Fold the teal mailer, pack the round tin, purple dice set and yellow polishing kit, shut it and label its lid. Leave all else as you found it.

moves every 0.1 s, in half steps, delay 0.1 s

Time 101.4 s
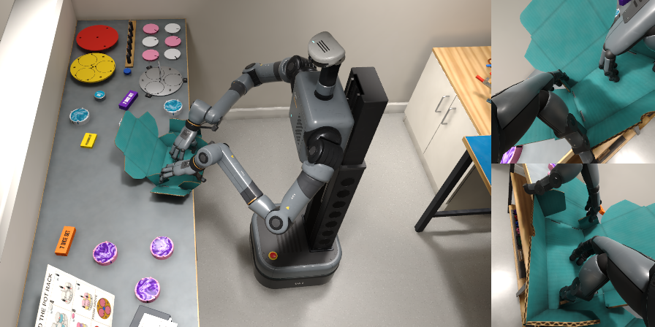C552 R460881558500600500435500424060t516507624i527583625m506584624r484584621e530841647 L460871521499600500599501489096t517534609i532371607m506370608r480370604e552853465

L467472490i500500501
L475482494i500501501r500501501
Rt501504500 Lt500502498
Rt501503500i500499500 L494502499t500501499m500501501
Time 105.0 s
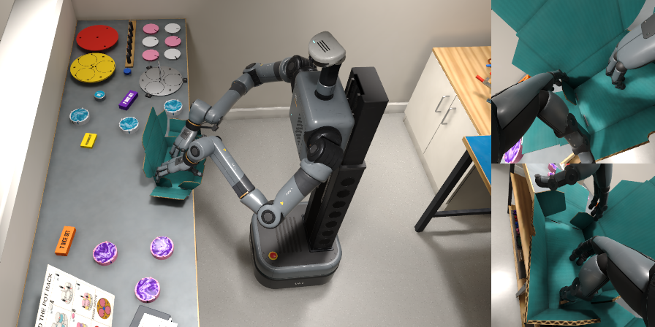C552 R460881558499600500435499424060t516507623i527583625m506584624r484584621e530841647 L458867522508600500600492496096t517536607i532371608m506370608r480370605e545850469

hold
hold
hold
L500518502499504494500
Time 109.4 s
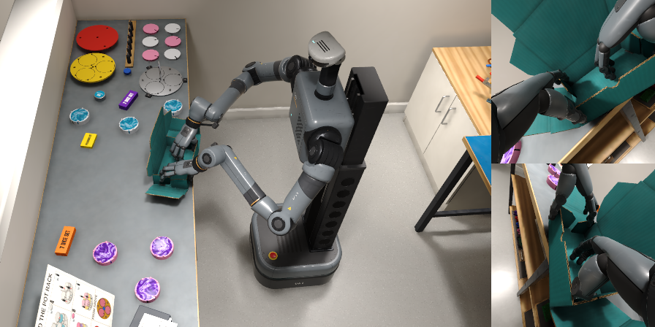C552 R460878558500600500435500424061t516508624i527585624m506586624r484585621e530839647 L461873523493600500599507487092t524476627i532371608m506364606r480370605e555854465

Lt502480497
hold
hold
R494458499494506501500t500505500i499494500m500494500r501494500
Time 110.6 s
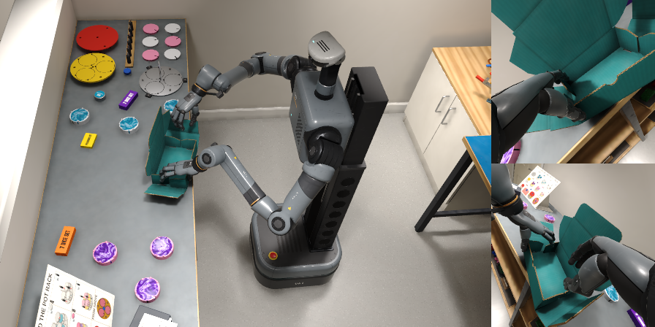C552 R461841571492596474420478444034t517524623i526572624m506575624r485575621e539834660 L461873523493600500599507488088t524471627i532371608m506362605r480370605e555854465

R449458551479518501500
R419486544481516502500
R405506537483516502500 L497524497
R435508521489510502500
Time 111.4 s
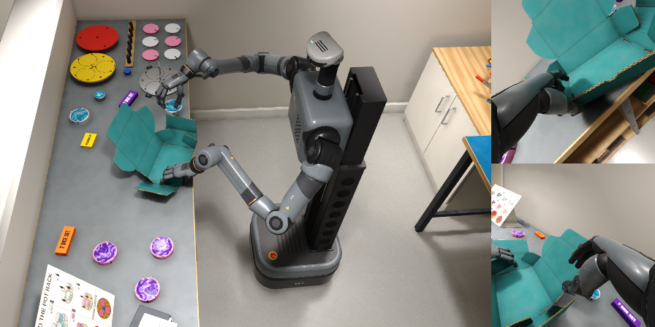C552 R443831585483588456413466465039t517519624i526575625m506575625r485575621e540834661 L461876522499600500599501488062t526456624i532371608m506383615r480370605e554854466

hold
R500502498
R504498499
hold
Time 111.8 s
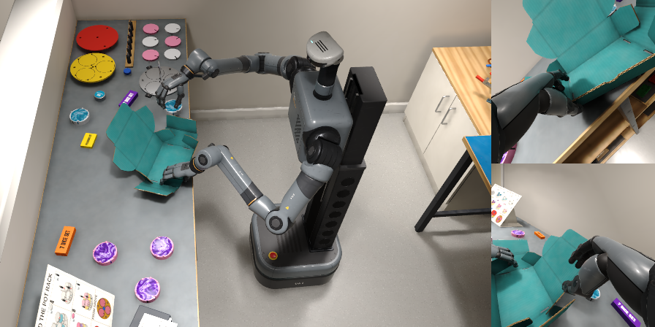C552 R443832585483588456413466465039t517519624i526575625m506575625r485575621e540834661 L461876522500600500599500488062t526456624i532371608m506383615r480370605e554854466

hold
hold
Rt500497500i500502500m500502500r500502500 L507496498t498510502i500503503m500497501r500503502
R501508494502498500500t500492500i501508500m500508500r499508500 L513490497t492531501i499509507m500503505r501508507
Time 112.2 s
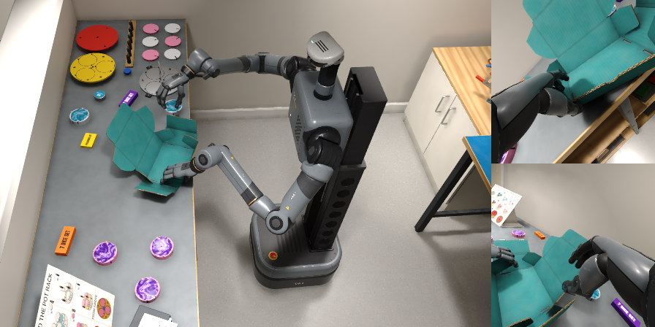C552 R443831585483588456413466465039t517519624i526575625m506575625r485575621e541834661 L461876522499600500599500488063t526456624i532371608m506382616r480370605e554854465

R504542466513492497500t500491500i501508500m500508500r499509500 L515486495t491535499i499513510m500508507r501512509
R505580435526484494500 L513484497t494528498i499513509m500511507r501511509
R503598420535480492500r500502500 L509478498t497526498i499512508m500512505r501512508
R505600421535480492500 L505474497t499518499i499512507m500512502r501511507
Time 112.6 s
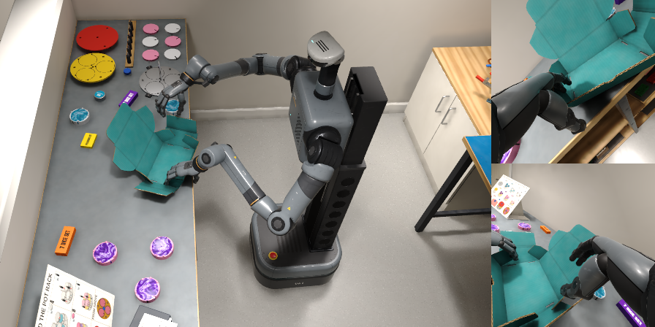C552 R444840578488593464414472456055t517511624i527582625m506583625r484583621e537835658 L464873522499600500599501488086t518489625i530384617m506389622r481381614e555854465

R513602429532482493500 L504468501t500510499i499512505m500511501r501512505
R520604443530482493500 L505464505t500501499i499513503m500512500r501512502
R530608462528482494500 L505460512t500495500i499509501m500512500r501511501
R536606478524486495500 L505462514t500490500i499509500m500510500r501512500
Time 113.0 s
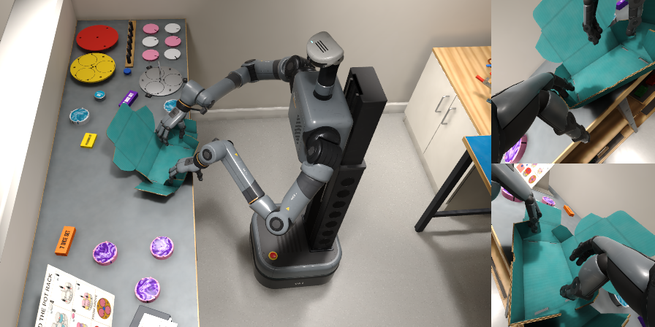C552 R447864563497599488421491440057t517510624i527583625m506583625r484583621e528837648 L465866522499600500599501488087t517505624i529399625m506403625r482396621e553853465

R527568492515492497500 L504476511t500490500i499511500m500505500r501512500
R511522498 Lt500497500i500502500m500501500r501510500
Lt500488500i500507500m500505499
Lt500498500i500503500m500501500
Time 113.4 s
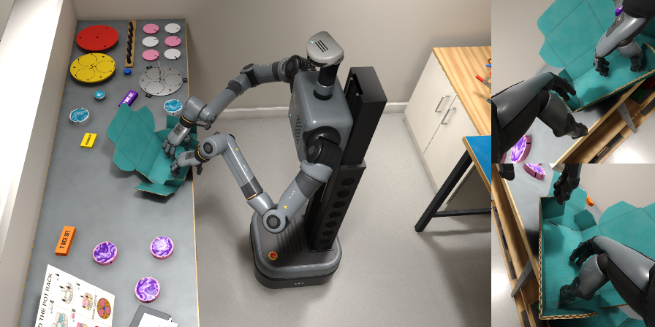C552 R452878561500600500425500433057t517510624i527583625m506583625r484583621e528840645 L466861524499600500599501488067t517495624i527411625m506413625r484411621e550852466

Lt500493500i500505500m500502500
Lt500503500i500501500m500498501
L502498500m500499500
R502496500 L504496499i500499500
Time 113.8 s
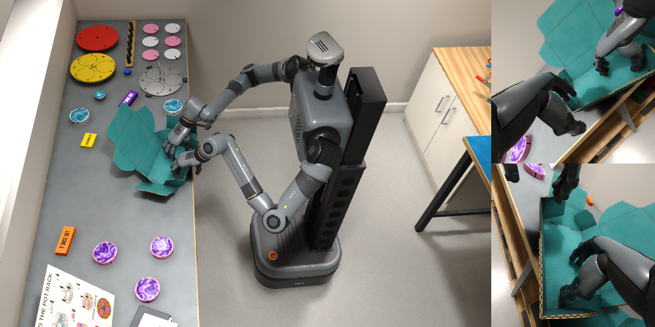C552 R452878561500600500425500434057t517510624i527583625m506583625r484583621e528840645 L466861524500600500599500488060t517491624i527415625m506414625r484413621e550852466

hold
hold
hold
L502508517502506517500t500499500i500503500m500503500r500503500
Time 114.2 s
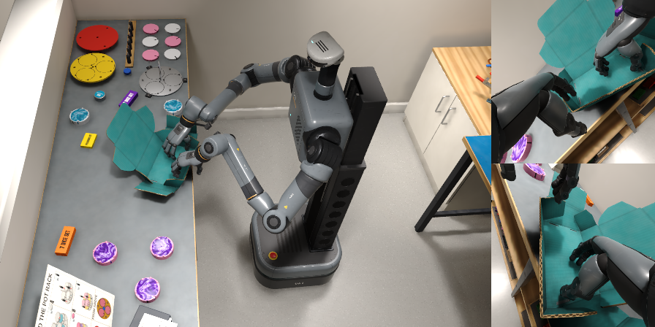C552 R452878561500600500425500434057t517510624i527583625m506583625r484583621e528840645 L466861524499600500599501488062t517492624i527414625m506414624r484413621e551852466

R500502498 L504516534506512534500t500497500i500505500m500505500r500505500
R502512499 L507520539507516539500m500505500r500505500
R502526499 L508518537508514537500t500497500i500505500m500505500r500505500e553518486
R500534500 L505512524505508524500t500497500i500504500m500504500r500504500e533510489
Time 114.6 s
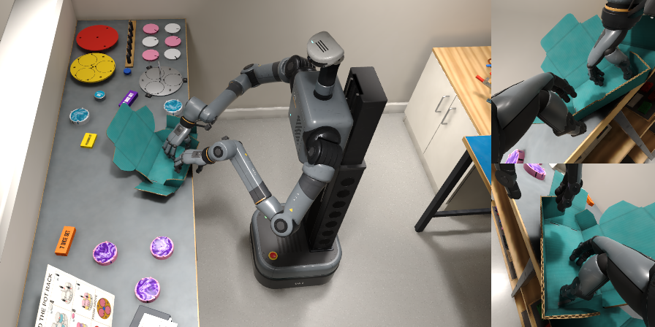C552 R452880561500600500425500434057t517510624i527583625m506583625r484583621e528840645 L466863531477597505595524480055t517490624i527418625m506419625r484418621e558856464

R498532500 L500508508502504509500t500497500e515506497
R500534502 L491520502t500497500e506506501
Rt501503500 L483538502t500500499i500501500
L481546504t500496500i500503500m500502500
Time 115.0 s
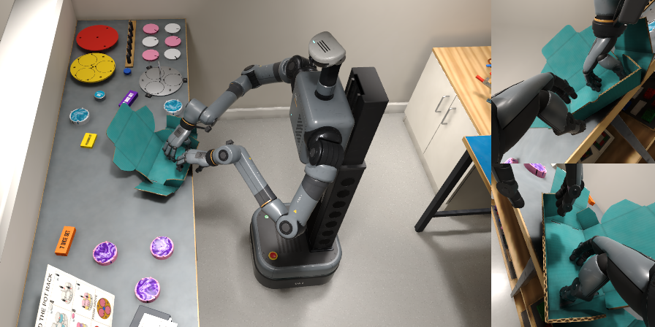C552 R452881560499600500425500434058t516508623i527583624m506582624r484583621e528841644 L466867533470595507592531478048t517487624i526422625m506422625r485421621e563857463

Rt501504501m500502501 L483544504t500498500i500501500m500501500
Rt501505501 L487528501m500499500
Ri500501501 Li500499500m500499500
Rt501505501
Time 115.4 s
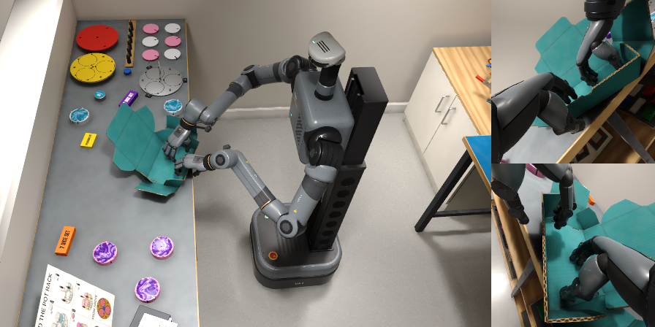C552 R452881560500600500425500433058t516508623i527583624m506582624r484583621e528841644 L464874533470595507592531478046t517484624i526423625m506422625r485422621e564859465

Rt501506501
Rt501506500m500503501
Rt501503500i500501500m500501500
Rt501505500i500498500m500499500 L492504500
Rt501509500i500496500m500498500 L488506499
Rt501508500
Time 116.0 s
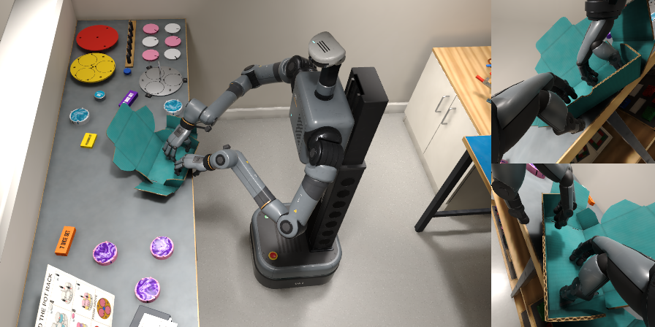C552 R452881560499600500425499433058t516508624i527583625m506583625r484583621e528841644 L464873533470595507592531478046t517485624i526423625m506422625r485422621e564859465

Rt501507500i500497500m500499500
R501534504t501506500i500498500
Rt501505500
Rt501504500i500499500m500501500 Lt500498500i500503500m500502500r500502500
Lt500495500i500505500m500505500r500505500
Rt501503500i500500499 Li499505500
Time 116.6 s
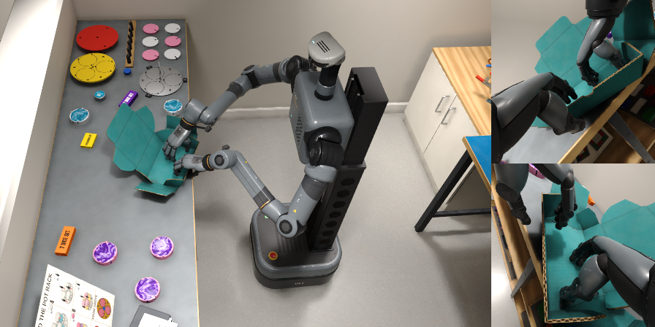C552 R452881560499600500425499433058t516507623i527582625m506582624r484583621e528841644 L463874533470595507592531478044t517484624i526424625m506423625r485423621e564858465

Lt500495500i499506500m500505500r500505500
Lt500495500i499506500m500505500r500505500
Ri500500501 Li499506500m500505500r500505500
Lt500495500i499506500m500505500r500505500
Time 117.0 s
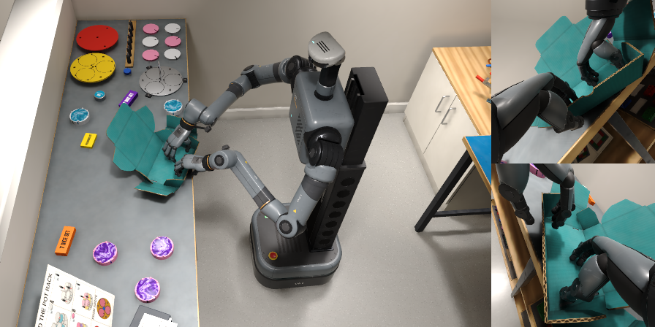C552 R452881560500600500425500433059t516507623i527583624m506582624r484583621e528841644 L463874533470595507592531478030t517478624i525432625m506430625r485429621e564858465

Lt500495500i499506500m500505500r500505500
Lt500495500i499506500m500505500r500505500
Lt500495500i499506500m500505500r500505500
Lt500495500i499506500m500505500r500505500
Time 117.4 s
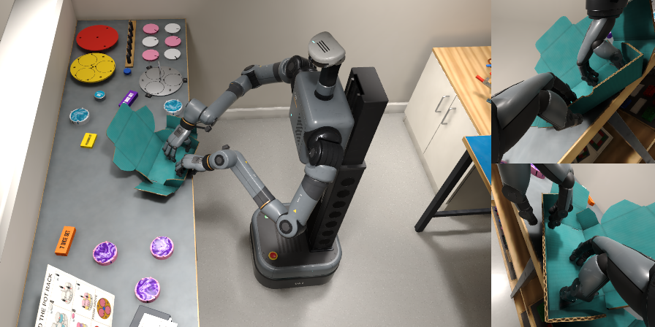C552 R452881560499600499425499433059t516507623i527582625m506582624r484583621e529841644 L463874533470595507592531478018t517472624i525439625m506436625r486435621e564858465

Lt500494500i499507500m500505500r500505500
Lt500494500i499507500m500505500r500505500
Lt500494500m500505500r500505500
Lt500494500i500503499m500505500r500506500
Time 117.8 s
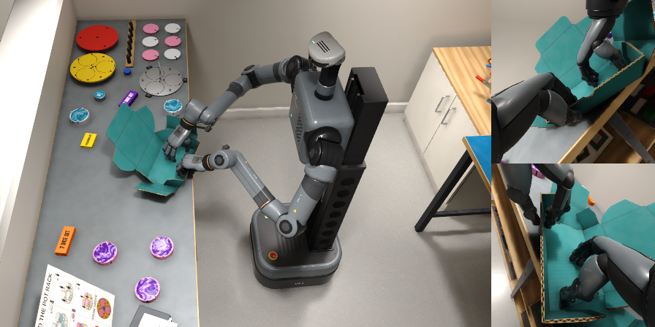C552 R452881560499600499425499433059t516508623i527582625m506582624r484583621e529841644 L463874533470595507592531478005t517465624i524446626m506442625r486442621e564858465

Rt500502501 Lt500499500m500505500r501506500
Lt500494498i500506498m500501499r501508500
Lt502482493i499511496m500502498
Rt501503500 Lt503472488i499515494m500504497
